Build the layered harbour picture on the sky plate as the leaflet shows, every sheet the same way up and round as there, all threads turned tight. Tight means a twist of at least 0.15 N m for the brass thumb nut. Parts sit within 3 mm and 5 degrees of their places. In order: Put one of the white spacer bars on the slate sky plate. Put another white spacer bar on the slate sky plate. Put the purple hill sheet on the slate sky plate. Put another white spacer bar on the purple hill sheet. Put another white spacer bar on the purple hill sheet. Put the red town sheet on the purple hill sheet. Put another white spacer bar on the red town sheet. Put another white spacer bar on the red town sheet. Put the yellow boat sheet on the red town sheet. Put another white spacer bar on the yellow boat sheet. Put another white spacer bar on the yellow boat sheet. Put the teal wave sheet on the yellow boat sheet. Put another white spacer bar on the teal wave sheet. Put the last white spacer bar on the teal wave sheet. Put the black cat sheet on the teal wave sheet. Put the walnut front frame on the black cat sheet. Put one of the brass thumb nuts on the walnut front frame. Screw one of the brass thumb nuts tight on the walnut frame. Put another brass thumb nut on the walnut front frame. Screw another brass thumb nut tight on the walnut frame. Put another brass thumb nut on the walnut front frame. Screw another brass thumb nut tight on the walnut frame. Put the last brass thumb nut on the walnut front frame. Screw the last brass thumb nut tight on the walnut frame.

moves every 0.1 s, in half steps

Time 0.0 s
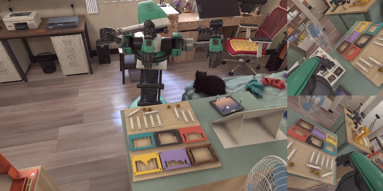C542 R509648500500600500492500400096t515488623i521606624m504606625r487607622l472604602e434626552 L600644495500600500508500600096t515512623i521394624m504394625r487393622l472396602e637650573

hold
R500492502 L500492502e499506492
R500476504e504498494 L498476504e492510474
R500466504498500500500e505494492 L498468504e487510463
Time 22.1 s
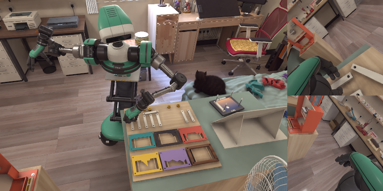C542 R335654497500600500429500430096t515488623i521606624m504606625r487607622l472604602e325662572 L479724443500600500598500517024t515473624i524434625m507434625r490460566l479461560e559689504

L500512500
hold
hold
hold
L500500502t500496500i500505500m500504500
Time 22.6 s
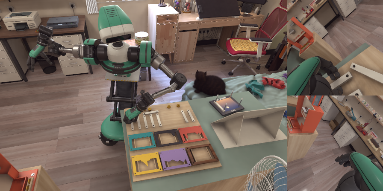C542 R335654497500600500429500430096t515488623i521606624m504606625r487607622l472604602e325662572 L479726443500600500598500517023t515473624i524434625m507434625r490460566l479461560e559690504

hold
Li500505500m500504500
Lt500497500i500504500m500505500
Lt500497500
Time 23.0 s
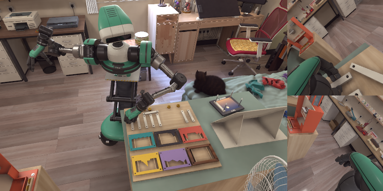C542 R335654497500600500429500430096t515488623i521606624m504606625r487607622l472604602e325662572 L479726443500600500598500517014t515469624i524440626m507439625r490460566l479461560e559690505

Lt500501500i500501500m499500500
Lt501496499i499502499m500500499r500500499l500500499
Lt501491497i499504498m500502498r500500497l501500497
Lt501489497i499505498m500504498
Lr500500497l501499497
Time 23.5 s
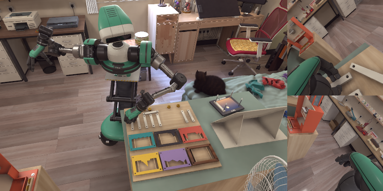C542 R335654497500600500429500430096t515488623i521606624m504606625r487607622l472604602e325662572 L479726443500600500598500517012t515467624i524441625m506440624r490460563l479461557e559690505

Li499506499m499505499r500500497l501500497
Lr500500497l501500498
Li499506498r500500497l500500498
Lm500504498r500500497l500500498
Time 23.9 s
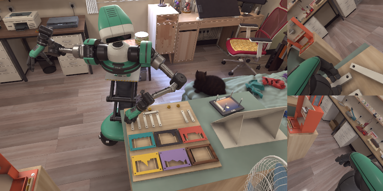C542 R335654497500600500429500430096t515488623i521606624m504606625r487607622l472604602e325662572 L479726443500600500598500517012t515468624i523441625m506440625r490460560l479461554e559690505

hold
L500492500t501490497r500499498l500499498
L500480500
L508456501500496500500
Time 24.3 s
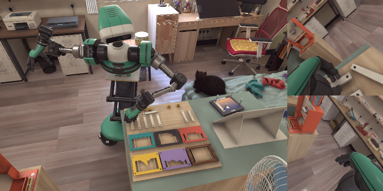C542 R335654497500600500429500430096t515488623i521606624m504606625r487607622l472604602e325662572 L479723443500600500598500517012t515467624i523441625m506440625r491460558l479460552e559689504

L524432502500490500500r499499499l500499499
L553426506500476500500
L589440512502460502500
L617460516502446502500r500498499l500499499e579424595
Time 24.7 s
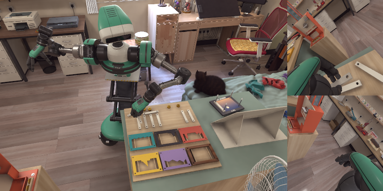C542 R334654497500600500429500430096t515488623i521606624m504606625r487607622l472604602e325662572 L492710445499600500592500538012t515467624i523441625m506440625r490459557l478459551e567682510

L629474515500442500500e576402611
L631480515500440500500
L631484515502440500500
L631484515502440500500
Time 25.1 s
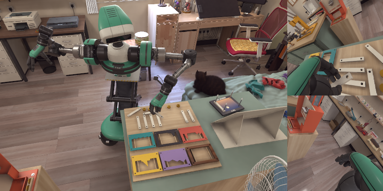C542 R335654497500600500429500430096t515488623i521606624m504606625r487607622l472604602e325662572 L520706448500600500568500574012t515467624i523441625m506440625r490457556l478458551e579658534

L632486517502442500500
L631484515500440500500e486412585
L633482514500440498500e481432572
L633484514502440498500
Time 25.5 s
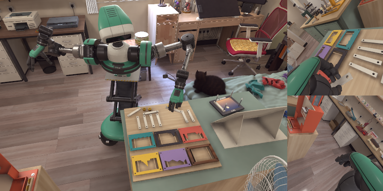C542 R335654497500600500429500430096t515488623i521606624m504606625r487607622l472604602e325662572 L547702451500600500531500595012t515467624i523441625m506440625r490457556l478458551e577638552

L632486517502440500500
L630488519502440500500
L630486523500438498500
L630490527502436498500
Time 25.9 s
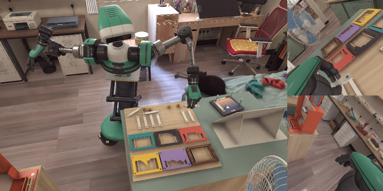C542 R335654497500600500429500430096t515488623i521606624m504606625r487607622l472604602e325662572 L574699456499600500487500599012t515467624i523441625m506440625r490457556l478458551e572629561

L628492529502434498500
L629494533502434498500
L629496537500432498500e479464489
L627498541502430500500e482468479
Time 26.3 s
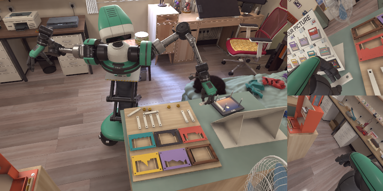C542 R335654497500600500429500430096t515488623i521606624m504606625r487607622l472604602e325662572 L601698463499600500442500581012t515467624i523441625m506440625r490457556l478458551e568621561

L625500543502428500500
L624500545502428498500
L624504547502428498500
L624504549502428498500
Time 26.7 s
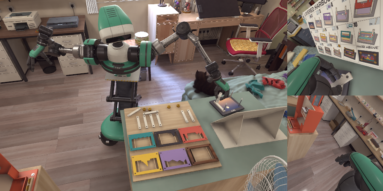C542 R335654497500600500429500430096t515488623i521606624m504606625r487607622l472604602e325662572 L624698471499600500412499548012t515467624i523441625m506440625r490457556l478458551e567619555

L624504547502428500500
L624504547502428500500
L624506545502428498500e527550436
L615506544502432498500e529564430
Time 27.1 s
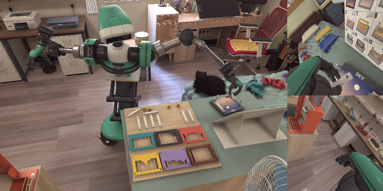C542 R335654497500600500429500430096t515488623i521606624m504606625r487607622l472604602e325662572 L653698482500600500400500492012t515467624i523441625m506440625r490457556l478458551e572626544

L603506539502438498500e527578430
L577514533502452500500
L544524523502472500500
L517526513502488500500
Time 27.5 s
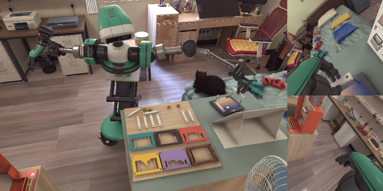C542 R335654497500600500429500430096t515488623i521606624m504606625r487607622l472604602e325662572 L667701488500600500407500464012t515467624i523441625m506440625r490457556l478458551e576641533

hold
hold
hold
hold
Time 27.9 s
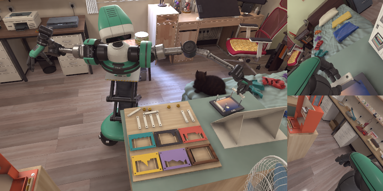C542 R335654497500600500429500430096t515488623i521606624m504606625r487607622l472604602e325662572 L667701488500600500407500464012t515467624i523441625m506440625r490457556l478458551e576642532

L500506498500498500500
L500510496500494500500
L500514498
L500514500
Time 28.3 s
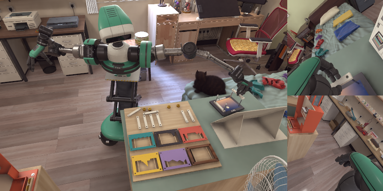C542 R335654497500600500429500430096t515488623i521606624m504606625r487607622l472604602e325662572 L667704488500600500408500461012t515467624i523441625m506440625r490457556l478458551e577644531

L500510500
hold
hold
hold
L500500500500500502500
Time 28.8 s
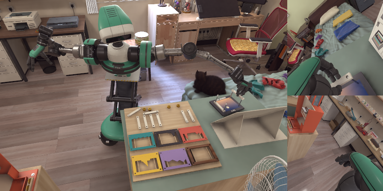C542 R335654497500600500429500430096t515488623i521606624m504606625r487607622l472604602e325662572 L667705488500600500408500461012t515467624i523441625m506440625r490457556l478458551e577644531

L500506500502500502500
L500526500502500502500
L500542498
L500550500
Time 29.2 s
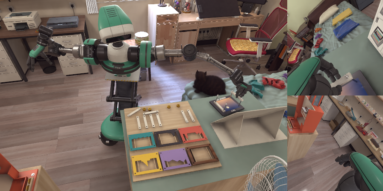C542 R335654497500600500429500430096t515488623i521606624m504606625r487607622l472604602e325662572 L666709487499600501408499461012t515467624i523441625m506440625r490457556l478458551e577648529

L500552500
L500552500
L500548502
L500534500
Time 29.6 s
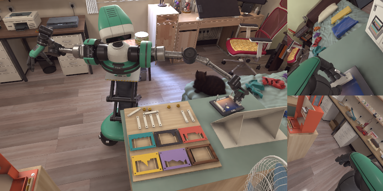C542 R335654497500600500429500430096t515488623i521606624m504606625r487607622l472604602e325662572 L666720487499600501408499461012t515467624i523441625m506440625r490457556l478458551e578653529

L500520500
hold
hold
Lt500492498i500503499m500503499
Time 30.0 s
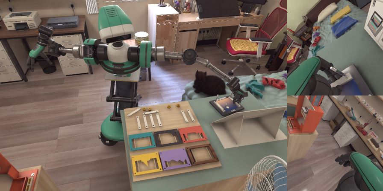C542 R335654497500600500429500430096t515488623i521606624m504606625r487607622l472604602e325662572 L666723487499600501408499461012t515467624i523441625m506440625r490457556l478458551e578654528

Lt500497500i500501500m500501500
Lt500501500i500499500m500499500
Lt500501500i500499500m500499500
Lt500502500i500498500m500498500
Lt500502500i500497500m500497500
Lt500503500i500496500m500497500
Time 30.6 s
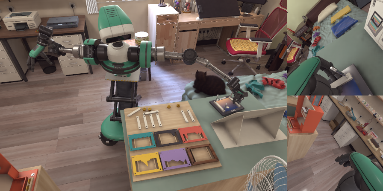C542 R335654497500600500429500430096t515488623i521606624m504606625r487607622l472604602e325662572 L666723487499600501408499461017t514470624i524439625m506437625r490457556l478458551e578654528

Li500496500
Lt500501500
Li500498500
hold
L500498500
L500496500
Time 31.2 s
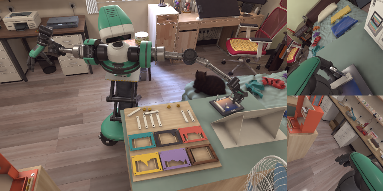C542 R335654497500600500429500430096t515488623i521606624m504606625r487607622l472604602e325662572 L666723487499600501408499461021t514472624i524436625m506436625r490457556l478458551e578654528

L500486500i500498500m500499500r500501502l500501501
L500472500i500499500m500498500r500501504l500502504e498480498
L500448498l501503504e496470502
L500424498t501501500r500501506l501501505
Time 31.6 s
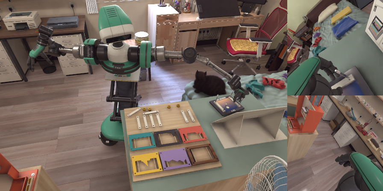C542 R335654497500600500429500430096t515488623i521606624m504606625r487607622l472604602e325662572 L667717487499600501408499461023t514472624i524434625m506434625r490458559l478460554e577651529

L496400496500502500500
L487390491500506500500r500501505l500500503
L462400469500516500500r500500502
L436426448500526500500r500500502l500500502
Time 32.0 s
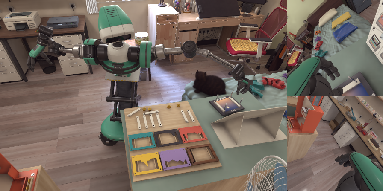C542 R335654497500600500429500430096t515488623i521606624m504606625r487607622l472604602e325662572 L663696484499600501406500466024t515473624i524434625m506434625r490460565l478461558e576640532

L419462434498532500500r500500501e482436529
L410490426498536500500e481448521
L406508423498538500500
L408514422498538500500
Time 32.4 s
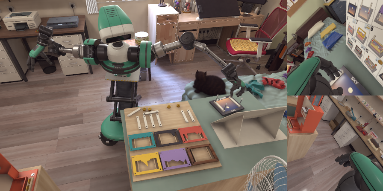C542 R335654497500600500429500430096t515488623i521606624m504606625r487607622l472604602e325662572 L645692470500600500400500490024t515473624i524434625m506434625r490460566l478460559e572628537

L417516430498536500500
L432516441500530502500
L453512459500520502500
L470508476500512502500
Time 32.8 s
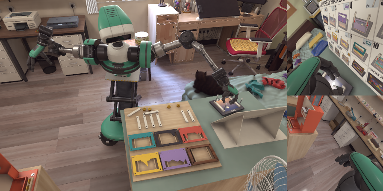C542 R335654497500600500429500430096t515488623i521606624m504606625r487607622l472604602e325662572 L631695457500600501401500511024t515473624i524434625m506434625r490460566l478460559e572627536

L485504489498506500500
hold
hold
L489498493500504500500t500503500i500496500m500496500
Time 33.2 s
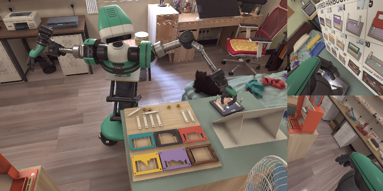C542 R335654497500600500429500430096t515488623i521606624m504606625r487607622l472604602e325662572 L629696456500600500401500514024t515473624i524434625m506434625r490460566l478460559e572627537

L475500484500510500500t500509500i500490500m500491500
L448498472500518500500t500514500i500486500m500486500e492486499
L425496461500526500500t500517500i500483500m500483500e490482499
L404496451500534500500t500518500i500483500m500482500e492486497
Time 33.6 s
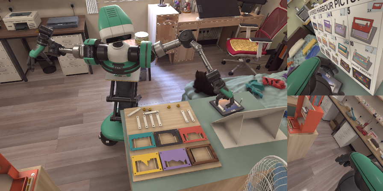C542 R335654497500600500429500430096t515488623i521606624m504606625r487607622l472604602e325662572 L619696450500600500403500526051t515486624i524420625m506420625r490460566l478460559e570625536

L392498442500538500500t500514500i500487500m500487500e493492492
L385500438500540502500e495496484
L387502436500540502500e496500478
L391506432498542502500m500499500e496506468
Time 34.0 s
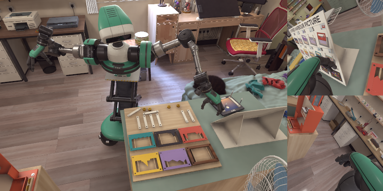C542 R335654497500600500429500430096t515488623i521606624m504606625r487607622l472604602e325662572 L596696438500600501414500552078t515500624i524407625m506407625r490460566l478460559e569624533

L394512425498542500500e493510456
L400518421498540500500e488510443
L404522415498540500500e479508433
L409528412498540502500e470508424
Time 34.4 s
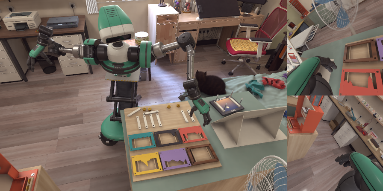C542 R335654497500600500429500430096t515488623i521606624m504606625r487607622l472604602e325662572 L575699421501600500433500575078t515500624i524407625m506407625r490460566l478460559e566625521

L415534408498540502500
L421536403498540500500
L427542401498540500500
L429544401498538500500
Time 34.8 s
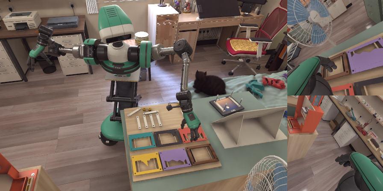C542 R335654497500600500429500430096t515488623i521606624m504606625r487607622l472604602e325662572 L557708402500600501458499591078t515500624i524407625m506407625r490460566l478460559e558630504

L431542403496536500500
L440540414496532500500
L453536431496526500500
L473534460498516500500
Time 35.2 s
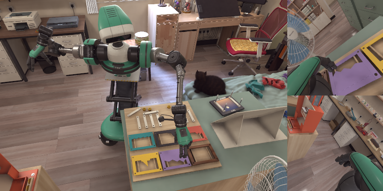C542 R334654497500600500429500430096t515488623i521606624m504606625r487607622l472604602e325662572 L544717384500600501480499598078t515500624i524407625m506407625r490460566l478460559e547641489

L491530481
L502516494
L502504498
L502498500498500500500
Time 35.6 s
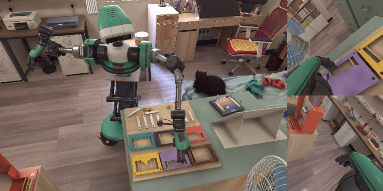C542 R335654497500600500429500430096t515488623i521606624m504606625r487607622l472604602e325662572 L542721382500600501483499598078t515500624i524407625m506407625r490460566l478460559e545645486

hold
L500500500
L496506500
L490512503
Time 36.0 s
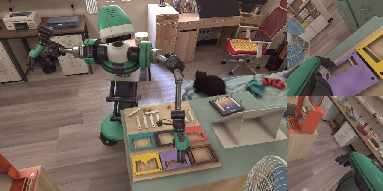C542 R335654497500600500429500430096t515488623i521606624m504606625r487607622l472604602e325662572 L542722382500600500483500598078t515500624i524407625m506407625r490460566l478460559e545645486

L490516503
L492518501
L498520500
L500518500
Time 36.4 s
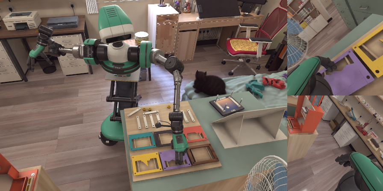C542 R335654497500600500429500430096t515488623i521606624m504606625r487607622l472604602e325662572 L540725382500600500483500599078t515500624i524407625m506407625r490460566l478460559e545646486

hold
L500502500
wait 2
Lt500495500i500506500m500505500
hold
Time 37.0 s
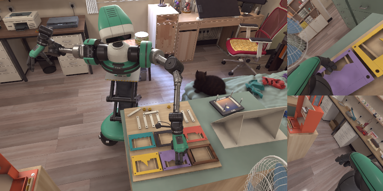C542 R335654497500600500429500430096t515488623i521606624m504606625r487607622l472604602e325662572 L540726382500600500483500598077t515499624i524408625m506407625r490460566l478460559e544647485

Lt500495500i500506500m500505500
Lt500495500i500504500m500505500
Lt500499500i500501500m500501500
Lt500495500i500503500m500502500
Lt500491500i500505500m500504500r500500497l501500498
Lt500487500i499506500m500505500
